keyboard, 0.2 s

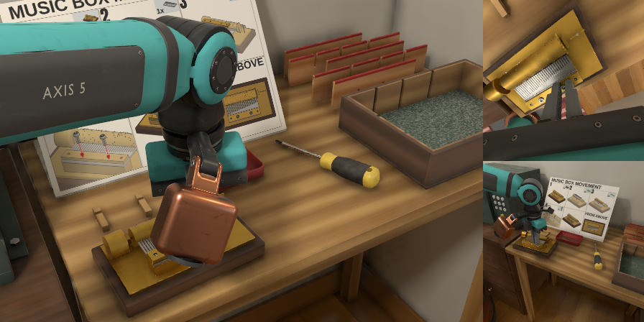R -58 455 523, 1 100 0, 98 -1 21, 8. Camera 524, -1 56 83, 100 2 0

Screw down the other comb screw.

> d1 s1 e18 z15
